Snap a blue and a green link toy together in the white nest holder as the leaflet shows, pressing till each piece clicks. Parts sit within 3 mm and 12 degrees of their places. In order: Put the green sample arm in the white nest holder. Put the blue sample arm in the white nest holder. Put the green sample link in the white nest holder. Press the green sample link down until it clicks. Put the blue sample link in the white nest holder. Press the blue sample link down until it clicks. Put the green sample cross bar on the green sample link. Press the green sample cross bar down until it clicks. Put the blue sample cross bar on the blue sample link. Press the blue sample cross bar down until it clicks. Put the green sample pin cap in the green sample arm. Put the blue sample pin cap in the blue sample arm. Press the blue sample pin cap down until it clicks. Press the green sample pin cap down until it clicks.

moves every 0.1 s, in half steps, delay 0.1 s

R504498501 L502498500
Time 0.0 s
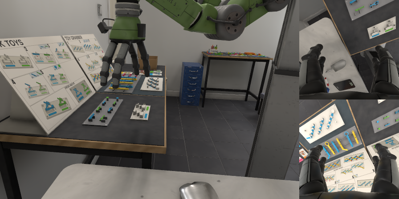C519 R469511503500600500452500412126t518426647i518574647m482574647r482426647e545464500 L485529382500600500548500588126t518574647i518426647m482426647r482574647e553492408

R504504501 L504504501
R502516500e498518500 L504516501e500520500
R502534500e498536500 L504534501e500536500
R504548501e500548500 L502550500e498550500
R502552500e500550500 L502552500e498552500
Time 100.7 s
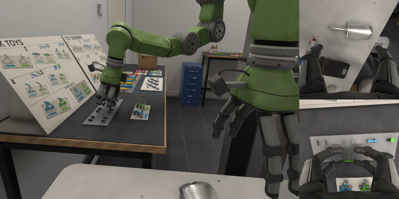C519 R462566426479598501511501599020t518482631i518518631m482519631r482481631e536511470 L542547323500600500481500598126t518574647i518426647m482426647r482574647e578510386

R589482550485558504500m500497499
R595490553484562505500r500503499
R587500546486556505500
R567508534490544503500
R544510524493532501500
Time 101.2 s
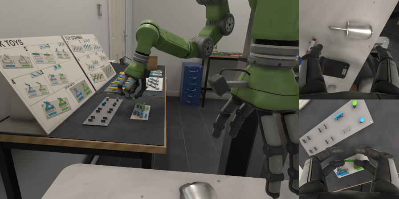C519 R482563437473596499554515583020t518482631i518518631m482519631r482481631e556516484 L543547323500600500480500598126t518574647i518426647m482426647r482574647e578510386

R525512513497518500500
R511510507m500496499r500504498
R504508502
R501504502
Rm500496498
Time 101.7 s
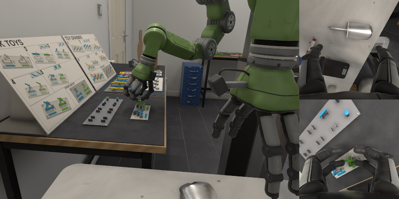C519 R487566439473596500563517576020t518482631i518518631m482519632r482481631e561518489 L543547323500600500481500598126t518574647i518426647m482426647r482574647e578510386

hold
hold
Rr500505498
Rm500495497
Rr500505497
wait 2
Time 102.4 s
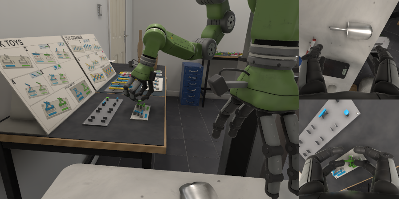C519 R487566439473596500563517576020t518482631i518518631m482519631r482481631e561518488 L543547323500600500481500598126t518574647i518426647m482426647r482574647e578510386

hold
R501504502m500494497r500506497
R503510500
R503510500
R501508502
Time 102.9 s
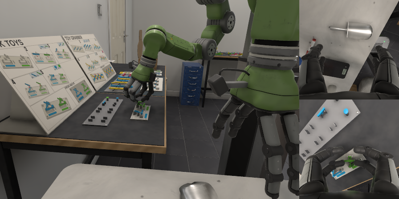C519 R487567439474596501563517576020t518482631i518518631m482519631r482481631e561518489 L543547323500600500481500598126t518574647i518426647m482426647r482574647e578510386

R501504502m500494496
R502502503503500498500m500493496
R501502502511500491500
R499502498519500485500r500507497
R498500497519500485500r500508497
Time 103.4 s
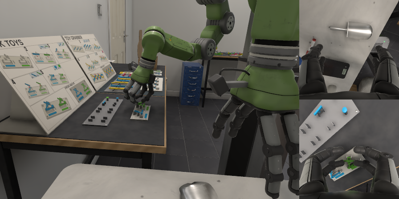C519 R487568439477597505564511576020t518482631i518518631m482519630r482480631e560518487 L543547323500600500480500598126t518574647i518426647m482426647r482574647e578510386

R499498498514500489500
Rm500493498
Rr500509497
hold
R501500502
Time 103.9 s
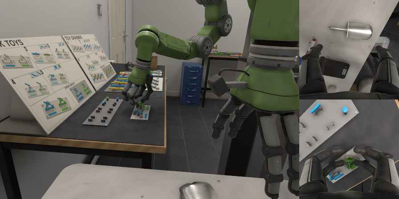C519 R487568439484598513564500577020t518482631i518518631m482519631r482481631e554515482 L543547323500600500481500598126t518574647i518426647m482426647r482574647e578510386

Rr500509496
hold
Rt500497500i500503500m500495497r500506496
Rt500492500i500508500m500501497r500500497
Rt500493500m500502497r500498497
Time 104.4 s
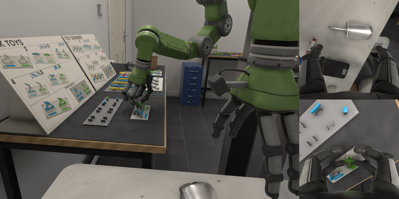C519 R487568439484598513564500577023t518480631i518519631m482520631r482481631e554515482 L543547323500600500481500598126t518574647i518426647m482426647r482574647e578510386

Rm500503498r500497498
Rm500504500r500495500
Ri500501500m500504502r500495502
Rm500504502r500495502
Rr500497502
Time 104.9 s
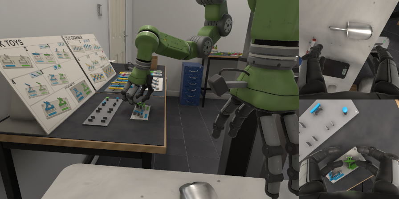C519 R487569439484598513564500577036t518474631i518526631m482524630r482476629e554515482 L543547323500600500480500598126t518574647i518426647m482426647r482574647e578510386

hold
hold
R501492502
R500488500
R493488491
R482494481
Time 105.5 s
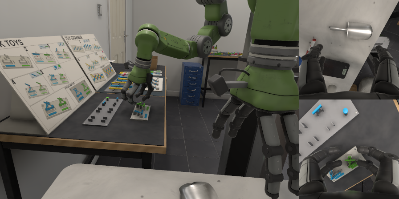C519 R487567438484598513564500577036t518474631i518526631m482526630r482474631e554515482 L543547323500600500481500598126t518574647i518426647m482426647r482574647e578510386

R480498480500498500500
R486502485
R495504494
R500508500
R502510503
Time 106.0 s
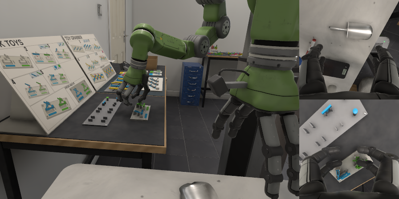C519 R483568434484598514563500577036t518474631i518526631m482526630r482474631e550514478 L543547323500600500481500598126t518574647i518426647m482426647r482574647e578510386

R502514503
R502518503
R502520503
R502518503m500502504
Rm500503506
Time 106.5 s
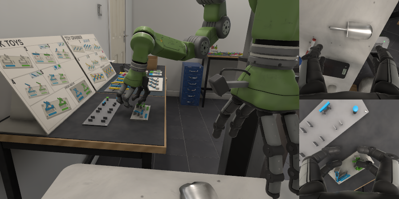C519 R483570434484598513563500578036t518474631i518526631m482524626r482474631e550515478 L543547323500600500481500598126t518574647i518426647m482426647r482574647e578510386

R501514504m500504507
hold
Rm500506508
Rm500507509
R501514504m500508509
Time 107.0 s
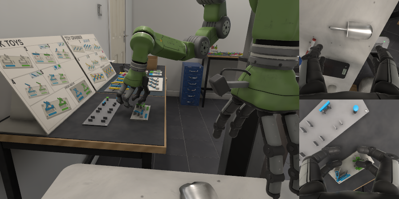C519 R483570434484598513563500578036t518474631i518526631m482523627r482474631e549515478 L543547323500600500480500598126t518574647i518426647m482426647r482574647e578510386

R499508506m500509509
R499500506
R501494507m500510508
R498490507m500510506
R480488510498488501500m500509504
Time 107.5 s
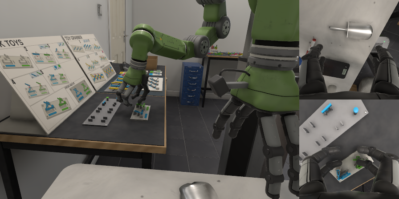C519 R483568434484598513563500577036t518474631i518526631m482526633r482474631e549515478 L543547323500600500480500598126t518574647i518426647m482426647r482574647e578510386

R455488514498476501500
R432488520501464502500m500501499
R416488522501456502500m500495495
R409490523500452500500m500493495
R410492522498452501500m500495496
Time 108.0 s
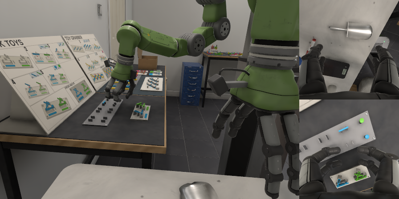C519 R468565438482598509540500592036t518474631i518526631m482530633r482474631e544513476 L543547323500600500481500598126t518574647i518426647m482426647r482574647e578510386

R422496520500458503500
R435498518500464503500
R455502514498474501500
R472502509498484501500
hold
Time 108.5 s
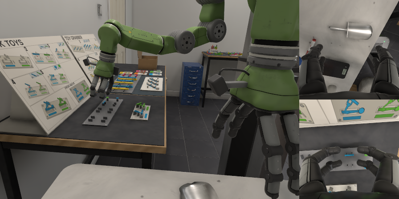C519 R451565442480598502510500600036t518474631i518526631m482526631r482474631e532510475 L543547323500600500481500598126t518574647i518426647m482426647r482574647e578510386

hold
hold
hold
R501500502
hold
hold
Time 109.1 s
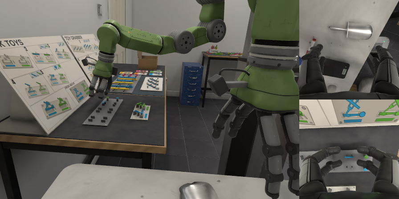C519 R450565442479598502508500600036t518474631i518526631m482526631r482474631e532510475 L543547323500600500480500598126t518574647i518426647m482426647r482574647e578510386

hold
R501512502500498500500
R500524500
R500526500
R500520500
R501514502
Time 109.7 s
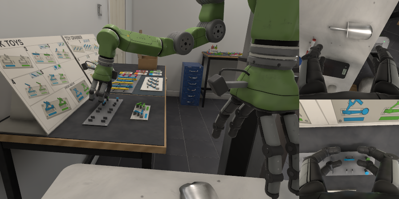C519 R449569442480598502507500600036t518474631i518526631m482526631r482474631e531511475 L543547323500600500480500598126t518574647i518426647m482426647r482574647e578510386

R501508502
hold
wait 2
Rt500504500i500495500m500495500r500505500
hold
Rt500504500i500495500m500495500r500505500
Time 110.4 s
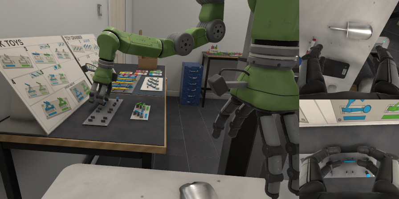C519 R449571442480598502507500600034t518475631i518525631m482525631r482475631e531512475 L543547323500600500480500598126t518574647i518426647m482426647r482574647e578510386

Rt500503500i500495500m500495500r500505500
hold
Rt500503500i500498500r500502500
Rt500499499i500499499m500498499r500502499
Rt500501499i500496498m500495498r500505498
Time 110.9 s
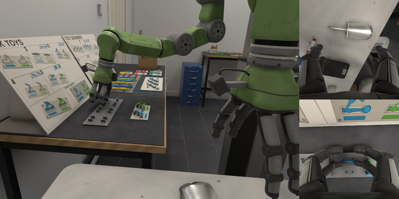C519 R449571442479598501507500600022t518480631i518518631m482519631r482481631e531512475 L543547323500600500481500598126t518574647i518426647m482426647r482574647e578510386

Rt500501499i500495498
Rt500502499i500495498m500494497r500506497
Rm500493497r500507497
Rt500501501i500504502m500498500r500501500
hold
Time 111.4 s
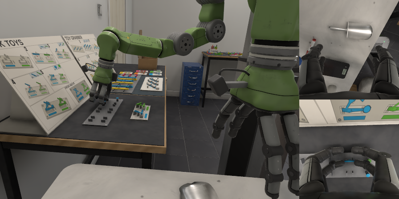C519 R449571442480598502507500600015t518482629i518513628m482519631r482481631e531512475 L543547323500600500481500598126t518574647i518426647m482426647r482574647e578510386

R501498502
R501494502
R501486502r500502500
R501476502m500498499
R515472493498506501500m500497499
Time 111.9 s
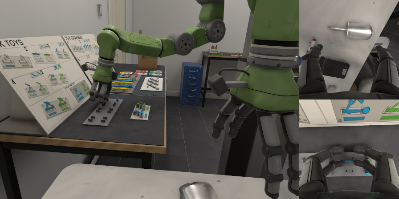C519 R449569442480598501507500600019t518482631i518518631m482519631r482481631e531512475 L543547323500600500481500598126t518574647i518426647m482426647r482574647e578510386

R538474481495518504500
R564480465492530503500r500503498
R586482454488540504500
R597488445486546505500
R603494443485548504500
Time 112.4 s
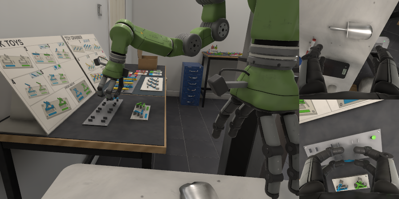C519 R463564434476597500530507595020t518482631i518518631m482519631r482481631e540513476 L543547323500600500480500598126t518574647i518426647m482426647r482574647e578510386

R595500446487544503500
R583504453488538501500m500496498r500504498
R563508466493530501500
R543506477496520501500
R526508488496512501500
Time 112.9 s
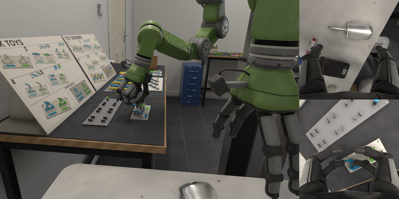C519 R483564422473596500559516579020t518482631i518518631m482519631r482481631e551517478 L543547323500600500480500598126t518574647i518426647m482426647r482574647e578510386

R512510496
Rr500505498
R501502502m500495498
R501500502
hold
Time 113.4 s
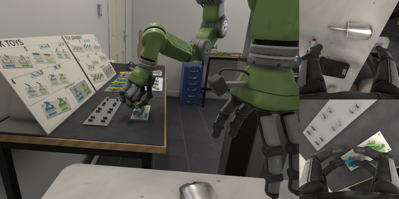C519 R486566421473596500562518576020t518482631i518518631m482519631r482481631e553518478 L543547323500600500481500598126t518574647i518426647m482426647r482574647e578510386

Rm500495497
R501498502
Rr500506497
hold
Rm500494497
hold
